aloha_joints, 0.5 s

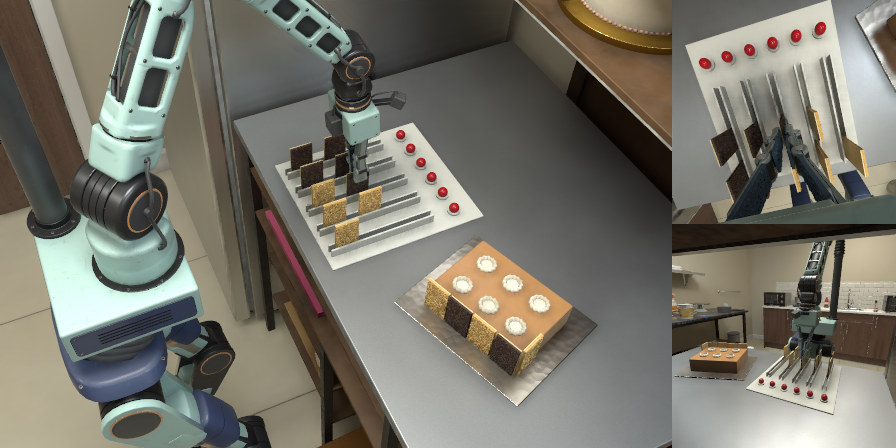R joints -31 27 -23 116 16 36 -2, 475 88 85, 8 0 -100, 0 -100 0, 7. Torso joints 386. Base. Camera 6 -821 1140, 27 58 -77, 91 -42 1
[-0.546, 0.466, -0.405, 2.019, 0.277, 0.626, -0.029, 0.05, 0.386, 0.000, 0.000, 0.000]

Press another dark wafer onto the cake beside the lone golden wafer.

[-0.534, 0.380, -0.440, 1.966, 0.233, 0.755, -0.019, 0.06, 0.386, 0.000, 0.000, 0.000]
